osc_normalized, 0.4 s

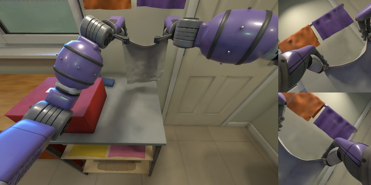R 720 -126 1198, 70 0 -71, 71 0 70, 0, tips 14 39 125, 20 50 125, 5 47 125, -12 47 122. L 721 70 1199, 69 -13 -71, -70 13 -70, 0, tips 15 -44 124, 22 -52 126, 3 -46 124, -13 -47 122. Base. Head 0 42. Camera 167 -2 1343, 74 0 -67, 0 -100 0

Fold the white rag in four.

[0.000, 0.000, 0.000, 0.000, 0.000, 0.000, 1.00, 0.000, 0.000, 0.000, 0.000, 0.000, 0.000, 0.000, 0.000, 0.000, 0.000, 0.000, 0.000, 0.000, 0.000, 0.000, 0.000, 0.000, 0.000, 1.00, 0.000, 0.000, 0.000, 0.000, 0.000, 0.000, 0.000, 0.000, 0.000, 0.000, 0.000, 0.000, -0.023, 0.009, 0.000, 0.000, 0.000]
